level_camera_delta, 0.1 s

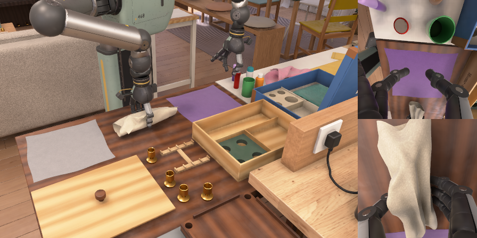R -133 673 1030, 0 100 1, -50 -1 87, 60, tips 0 -46 145, 23 29 147, 0 31 147, -23 34 147. L 223 579 1265, -8 100 -5, 51 0 -86, 30, tips 0 25 144, 23 -102 129, 0 -23 147, -23 -102 129. Base. Camera 1505, 0 55 84, 100 0 0

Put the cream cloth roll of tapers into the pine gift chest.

R502499500500500500485t500528496i500486497m500485497r500485497 L500500500500500500500t500500500i500500500m500500500r500500500 B500500500
